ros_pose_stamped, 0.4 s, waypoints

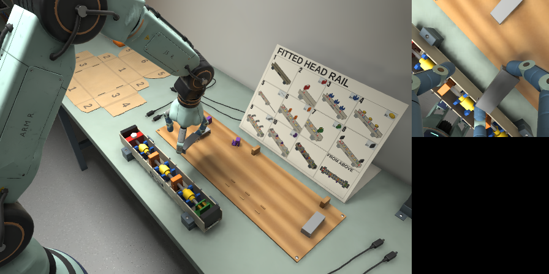R 472 18 102, 0 23 -97, 2 -97 -23, 77, tips 0 -46 147, 41 23 147, -42 23 146. Base. Camera -44 -484 752, 57 46 -67, 61 -79 -2
pose: {position: {x: 0.4716, y: 0.0180, z: 0.1015}, orientation: {x: -0.993, y: -0.010, z: -0.003, w: 0.116}}
gripper: {position: 0.0774}
thumb: {thumb_x: 0.0000, thumb_y: -0.0455, thumb_z: 0.1468}
index: {index_x: 0.0412, index_y: 0.0229, index_z: 0.1467}
middle: {middle_x: -0.0415, middle_y: 0.0230, middle_z: 0.1465}
base: {forward: 0.0000, left: 0.0000, turn_left: 0.000}

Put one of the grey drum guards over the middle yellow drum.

pose: {position: {x: 0.3923, y: 0.0342, z: 0.0957}, orientation: {x: -0.987, y: 0.107, z: -0.020, w: 0.118}}
gripper: {position: 0.0623}
thumb: {thumb_x: 0.0000, thumb_y: -0.0451, thumb_z: 0.1468}
index: {index_x: 0.0313, index_y: 0.0208, index_z: 0.1457}
middle: {middle_x: -0.0315, middle_y: 0.0210, middle_z: 0.1455}
base: {forward: -0.0001, left: 0.0000, turn_left: 0.000}
